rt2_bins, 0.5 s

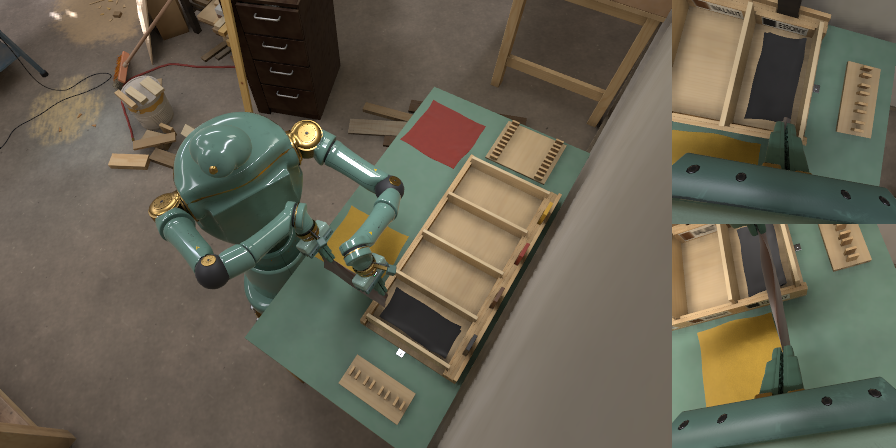R 406 114 999, 45 19 -87, 39 -92 0, 2. L 589 193 998, 38 16 -91, 40 -92 0, 2. Base. Camera 996 -64 2396, -43 16 -89, 51 85 -9

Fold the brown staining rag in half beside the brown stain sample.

0 128 128 128 128 128 128 248 128 128 128 128 128 128 255 136 232 127
